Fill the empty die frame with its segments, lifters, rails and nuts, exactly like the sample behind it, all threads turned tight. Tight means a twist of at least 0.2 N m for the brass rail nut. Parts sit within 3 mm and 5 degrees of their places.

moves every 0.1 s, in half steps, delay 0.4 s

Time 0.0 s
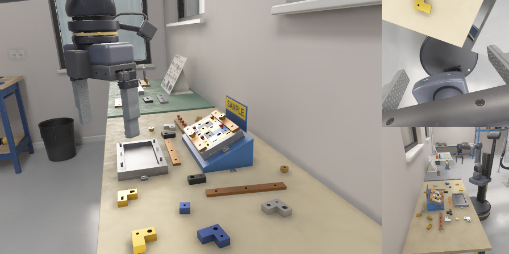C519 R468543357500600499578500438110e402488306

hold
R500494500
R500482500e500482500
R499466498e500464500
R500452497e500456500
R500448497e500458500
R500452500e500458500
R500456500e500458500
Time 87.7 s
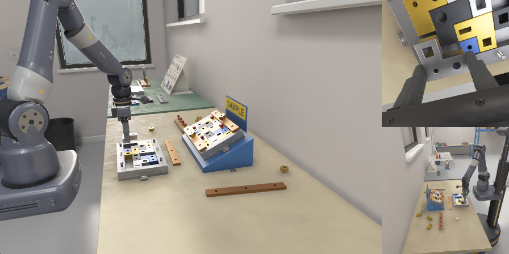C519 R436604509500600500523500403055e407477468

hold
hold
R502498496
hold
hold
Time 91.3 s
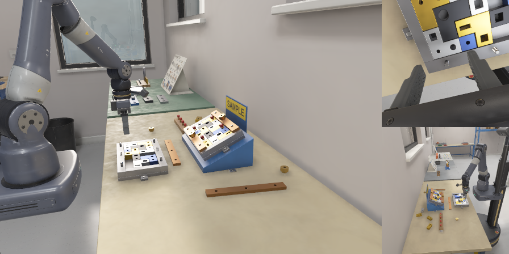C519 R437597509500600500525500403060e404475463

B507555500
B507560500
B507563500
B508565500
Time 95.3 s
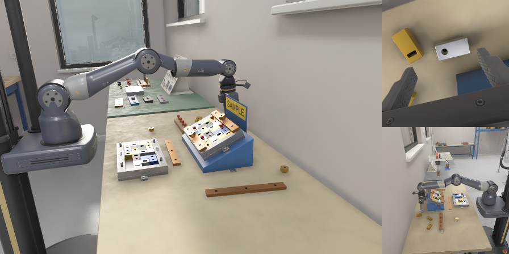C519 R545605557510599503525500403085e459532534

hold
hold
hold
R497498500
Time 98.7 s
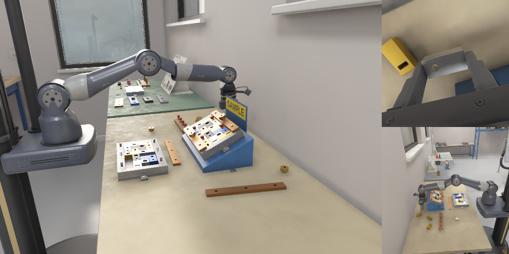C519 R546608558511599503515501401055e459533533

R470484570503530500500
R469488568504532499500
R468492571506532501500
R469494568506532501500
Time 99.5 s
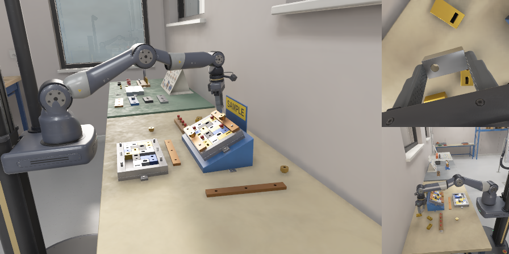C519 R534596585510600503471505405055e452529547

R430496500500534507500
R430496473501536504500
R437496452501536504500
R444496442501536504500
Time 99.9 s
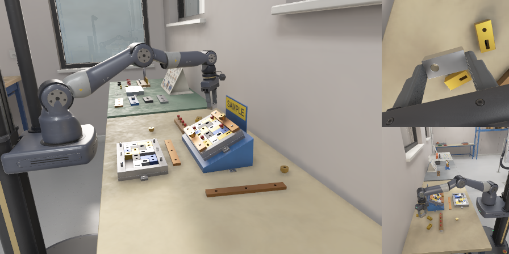C519 R524596598508600502447506415055e448527553

R452496436501536504500
R455496434501536504500
R459496431500536503500
R459496431500536503500
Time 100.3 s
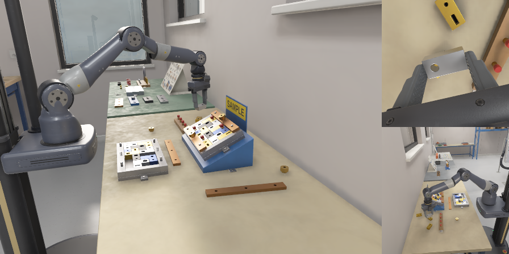C519 R510596594504600501427504432055e440510551

R459496431500538503500
R460498433498538504500
R460498433498536504500
R459496431500536503500
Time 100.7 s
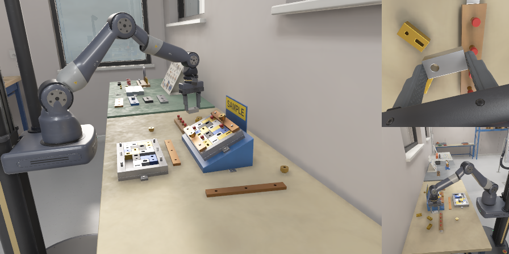C519 R500596580502600501411502455055e434498543

R459496431500536503500
R459496431500538503500
R460498433498536504500
R461498432498536504500
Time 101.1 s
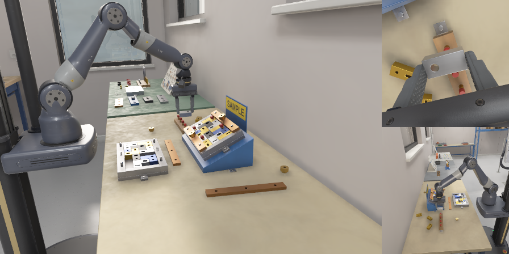C519 R492596565500600499402500482055e428490535

R461498432497536502500
R459496431497536502500
R457496432498536504500
R460498433498536501500
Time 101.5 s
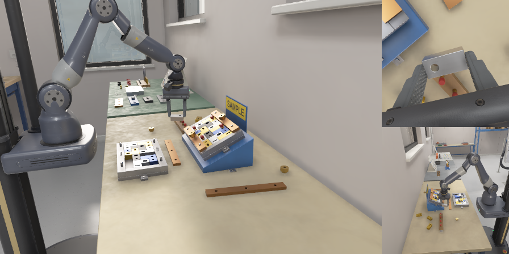C519 R483596551498600500401498510055e423484528

R461498432497534502500
R460498433497534502500
R459498431497534502500
R460498433497532502500
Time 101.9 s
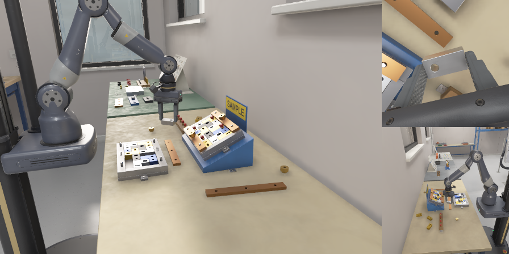C519 R474596536495600499407496537055e418480521

R459498431497532502500
R460498433497532502500
R460498433497532502500
R460498433495532504500
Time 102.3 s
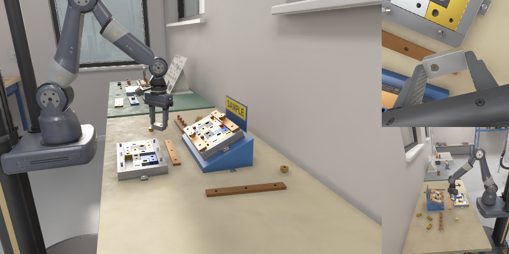C519 R466596521494600499420496560055e412476514

R460498433494530502500
R460500433496528501500
R460506433497528502500
R463512433497528502500
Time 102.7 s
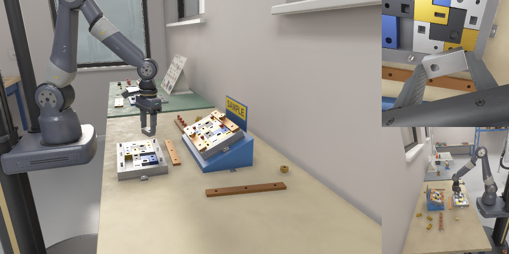C519 R457596506492600499438496578055e407474509

R465524439496528501500
R470536450496524501500
R483542470497516502500
R496538491498508501500
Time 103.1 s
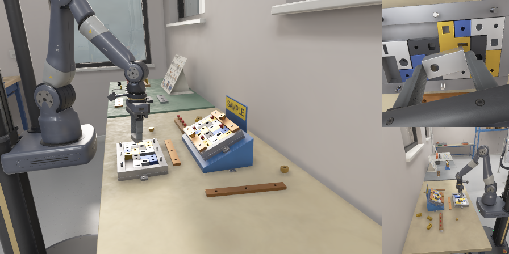C519 R448597492490599498457497590055e403473504

R500520500
hold
R498498501500500500500
hold
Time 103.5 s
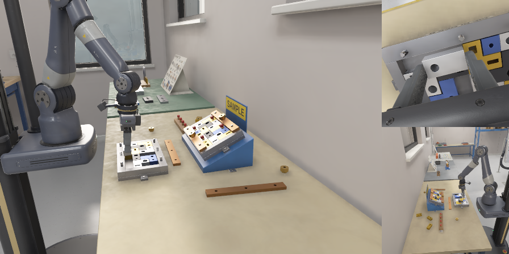C519 R442604481489599498473499596055e407475498

hold
R502502503
R504506505
R501508504498502501500
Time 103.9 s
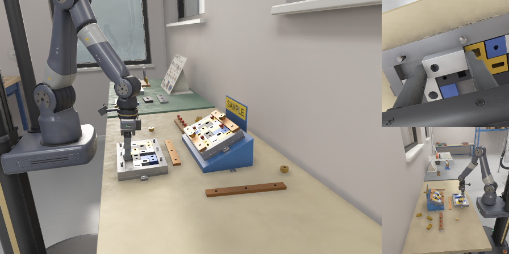C519 R442607481489599497475500597055e409476497

R498510501
R498514501500500500500
R497516502
R498512501
R498506501
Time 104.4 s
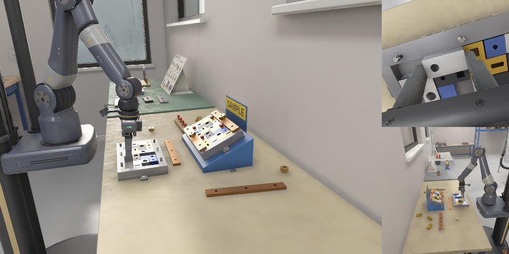C519 R443608482488599497475500597055e411477497

R497502500
hold
hold
R497502500500500500510
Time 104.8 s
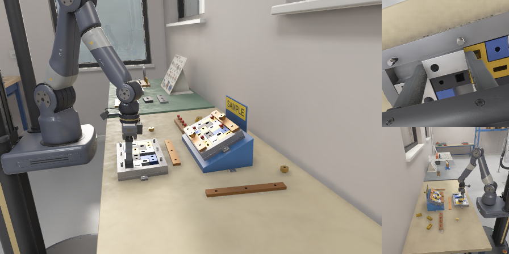C519 R443612482488599497475500597055e414478497

R497502500500500500505
hold
hold
hold
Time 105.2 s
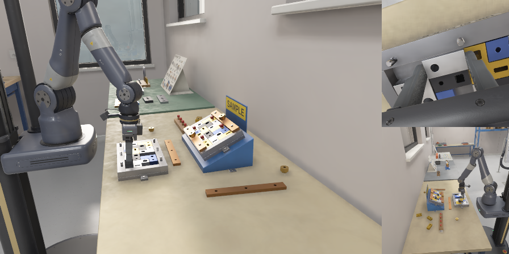C519 R443612483488599497475500597055e414478496

hold
R502476506500498500526
R504454519500494500500
R515456561502488499500
R528472604502484499500
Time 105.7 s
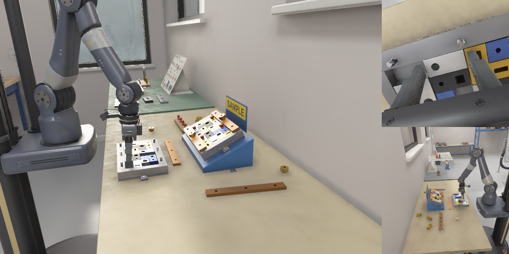C519 R443612482488599497475500597060e414478496

R533486625503482498500
R536496628503480498500
R541500632503478498500
R544500629506478498500
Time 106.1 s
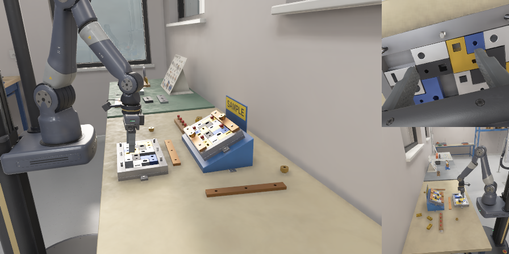C519 R445604492489599497469499595083e408475501

R553500628506478498500
R563502621505478496500
R572502613505478496500
R581500609505476496500
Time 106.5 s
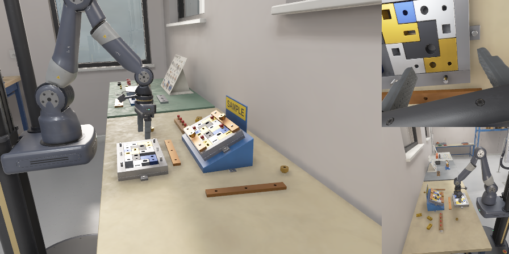C519 R453603519491600497454499589086e410475513

R591500599505476496500
R599500593505476496500
R607500583502476496500
R612500576502476496500
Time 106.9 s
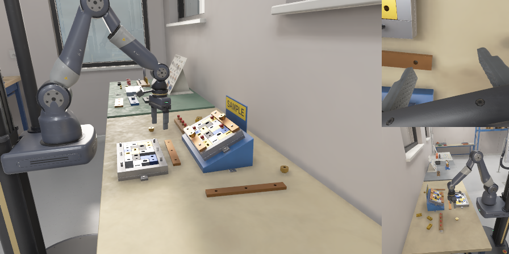C519 R467603545493600498440498580086e418480525

R613502571504478495500
R609504566504480495500
R597512557502480496500
R578522544502480496500
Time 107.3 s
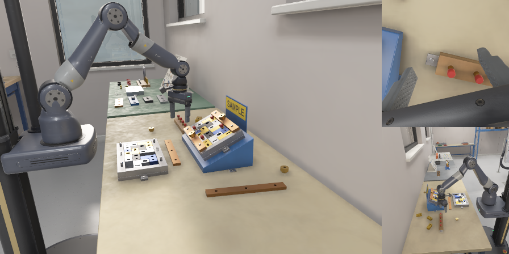C519 R489604565496600498427498568086e430491536

R550528527502482496500
R528528514502484496500
R511518504502490496500
hold
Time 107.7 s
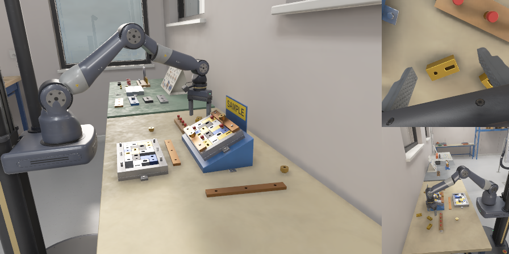C519 R512606579498600499417499555086e443509544

hold
R500498497500500500500
hold
hold
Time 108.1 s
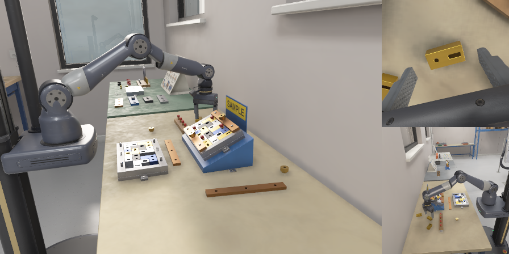C519 R517611582500600500412500547086e448519547

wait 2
R497516500500500500486
R497532500500500500480
R496532498
R498520497
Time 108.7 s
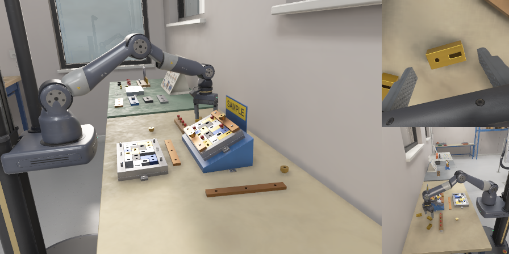C519 R517611582500600500412500547086e448519547

R499508498
hold
hold
R499498498500500500460
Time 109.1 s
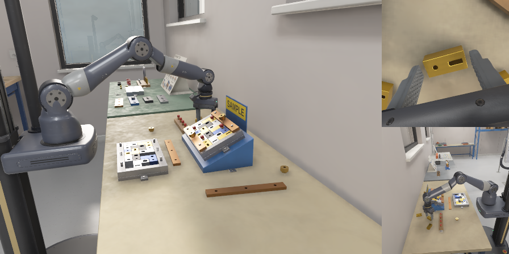C519 R517616582500600500412500547066e449521547

R499498498500500500460
R499498498500500500460
R499498498502500499460
R499498498502500499490
R498498497500500500490
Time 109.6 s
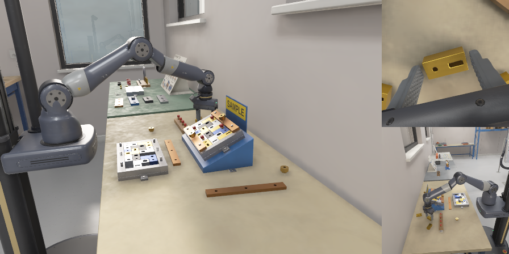C519 R517617582500600500412500547063e449522547

R498498497500500500490
hold
R499498498
hold
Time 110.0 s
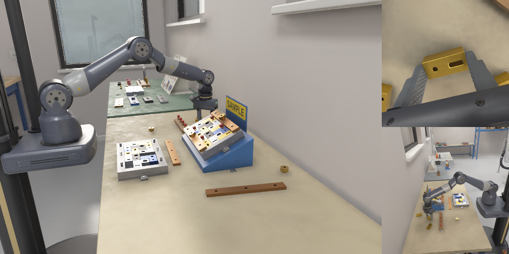C519 R517617582500600500412500547055e449522547

hold
R496472498500492500500
R488446491500480500500
R460428470500468500500
R429428445500456500500
R406444428500448500500
R396468418500446500500
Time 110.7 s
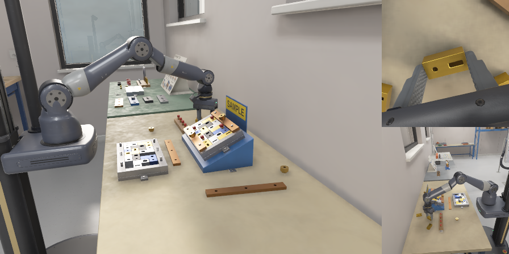C519 R517615582500600500411500545055e449521547

R394484415500444500500
R393492413498440501500
R397496409498440501500
R401498404498438501500
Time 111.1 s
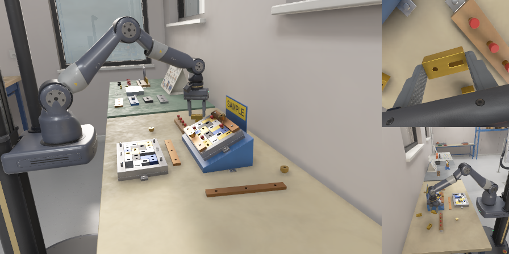C519 R504602572500600500401500516055e438500540

R409498395498438501500
R419498391498438501500
R428498384498438501500
R436498378497436500500
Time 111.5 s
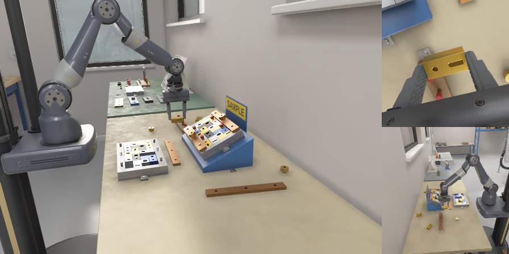C519 R481600553500600500404500472055e423484529

R447498372497436500500
R456498371498438501500
R465498369498440501500
R469500366497442500500
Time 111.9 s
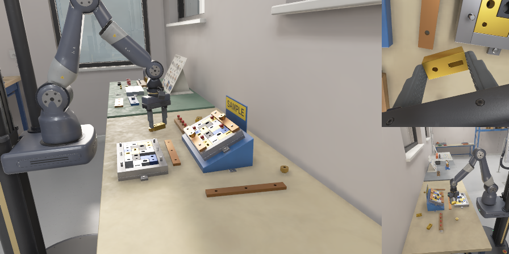C519 R463600530500600500427500431055e411476518

R471500364497444500500
R472500366498444501500
R477508382498448501500
R483520408497454500500
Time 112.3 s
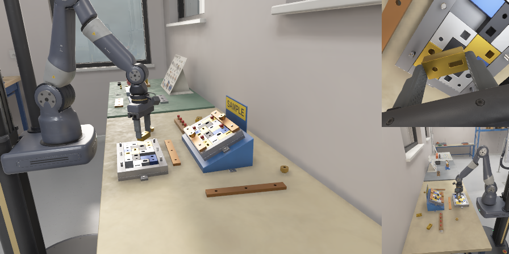C519 R453600502500600501467501406055e404473507

R492530446497466500500
R498532477497480500500
R501520494
hold
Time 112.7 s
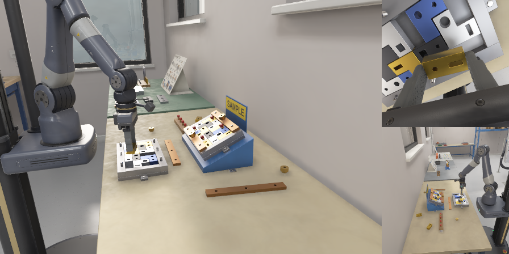C519 R447601475500600501508501400055e403474496

hold
hold
hold
R500500500
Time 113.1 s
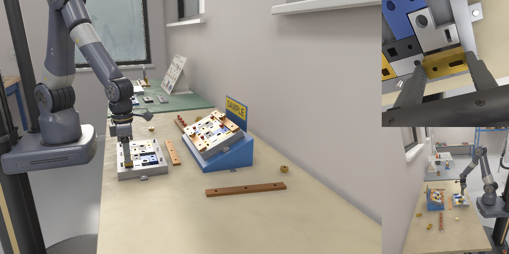C519 R446607468500600500525500403055e407476491

R502500499
hold
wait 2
R500502503500500503500
R499506506
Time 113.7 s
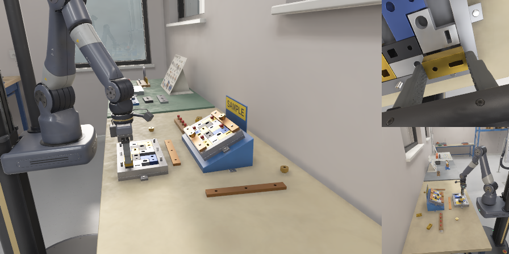C519 R446607468500600500525500403055e408477491

R498510504
R498512501
R499514498
R497516500
R498514501
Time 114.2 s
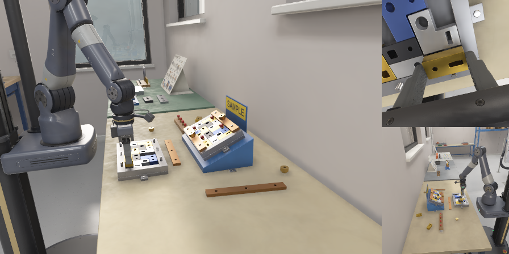C519 R446608469499600500525500403055e409477490

R498508501
hold
hold
R499502498500500500510
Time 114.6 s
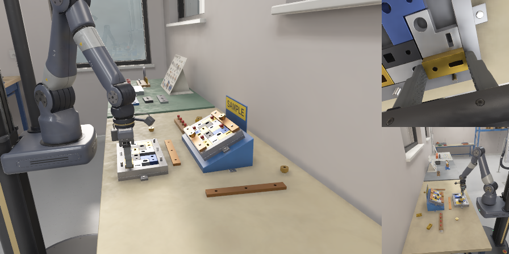C519 R446611469499600500525500403055e411479489

R499502498500500500505
hold
hold
hold
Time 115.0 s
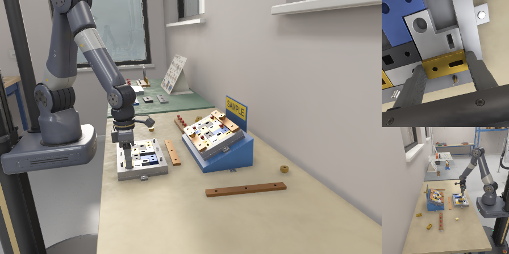C519 R446612469499600500525500403055e412479489

hold
R502476509500506500500
R507452522500514500500
R527454562500524500497
R547472602500534500500
R558486624502540499500
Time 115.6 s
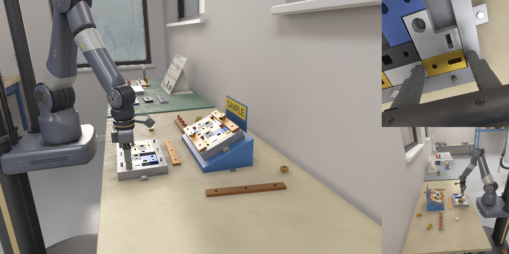C519 R446612469500600500525500403060e412479488

R559496629502544499500
R560500630503546500500
R561500632503548500500
R560500630502550499500
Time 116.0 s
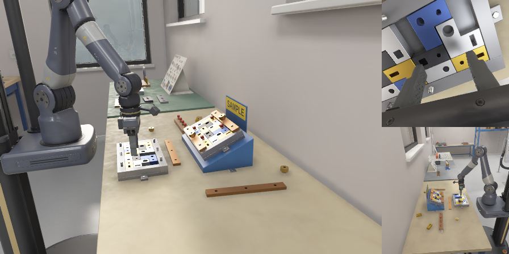C519 R452604482499600499507499400057e408475498

R558500631502550499500
R559500629503550498500
R559500629503552498500
R559500629503552500500
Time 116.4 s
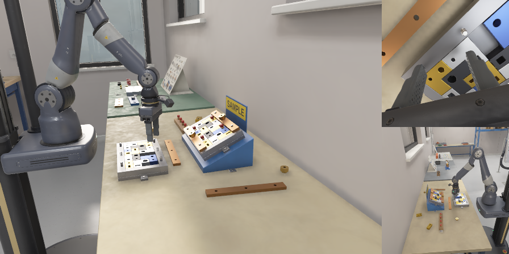C519 R465603509499600499473499404057e414477510

R560500630503552500500
R560502630502552499500
R560500630502552499500
R560500630502552499500
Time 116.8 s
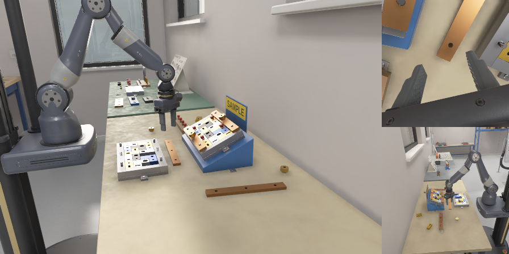C519 R477603537500600499439499421057e422482523

R557500627502550499500
R557502627502548499500
R558504624502548499500
R549512606502544499500
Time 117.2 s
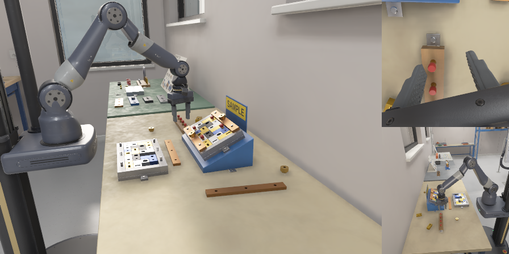C519 R490603565499600499413499450057e431492537

R539520588503542498500
R526528558503540498500
R514530529502536499500
R507518510502522499500
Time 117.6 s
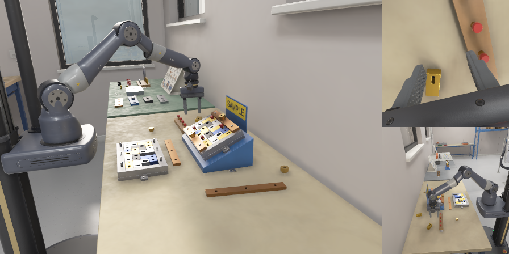C519 R503604593499600499401499485057e439510552

hold
hold
hold
hold
